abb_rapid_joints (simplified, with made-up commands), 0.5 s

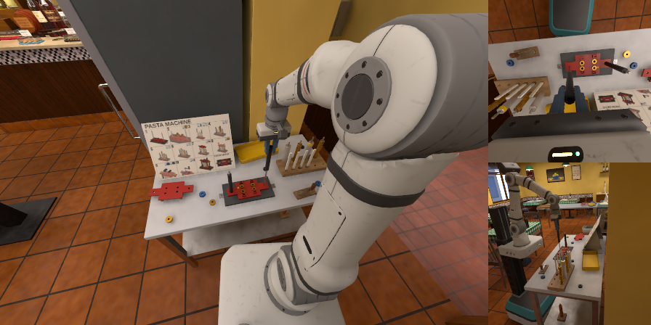R joints -4 4 117 0 58 -6, 460 26 274, 0 0 -100, -17 98 0, 17. Torso joints 532. Base. Camera 2 147 721, 66 -3 -75, -4 -100 0
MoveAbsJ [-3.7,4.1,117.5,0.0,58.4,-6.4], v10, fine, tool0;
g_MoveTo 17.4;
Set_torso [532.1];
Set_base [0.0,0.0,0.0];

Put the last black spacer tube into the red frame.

MoveAbsJ [-3.6,11.3,124.5,0.0,44.1,-6.5], v200, fine, tool0;
g_MoveTo 10.0;
Set_base [-0.1,0.0,0.0];
